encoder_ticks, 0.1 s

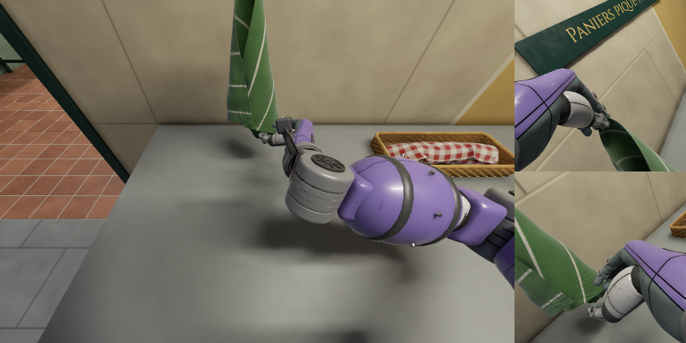R joints 85 37 -74 133 -4 -92 150, 533 -30 193, 67 61 -43, 67 -74 0, 29, tips 15 25 124, 21 69 126, 4 70 126, -12 70 122. L joints 129 31 -60 84 79 -61 15, 628 14 453, 36 -31 -88, -66 58 -48, 0, tips 17 -46 125, 22 -56 127, 3 -52 127, -13 -47 122. Torso joints 387. Base. Head 0 49. Camera 178 0 463, 66 0 -75, 0 -100 0
3017,2467,1211,3564,2006,1001,3753,29,15,25,124,21,69,126,4,70,126,-12,70,122,3514,2397,1364,3008,2944,1349,2218,0,17,-46,125,22,-56,127,3,-52,127,-13,-47,122,387,0,0,2048,2049,2602

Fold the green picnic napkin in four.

3018,2423,1209,3551,1986,959,3754,29,15,25,124,21,69,126,4,70,126,-12,70,122,3513,2397,1364,3009,2944,1350,2218,0,17,-62,119,20,-41,121,5,-43,123,-13,-48,122,387,0,0,2048,2049,2602
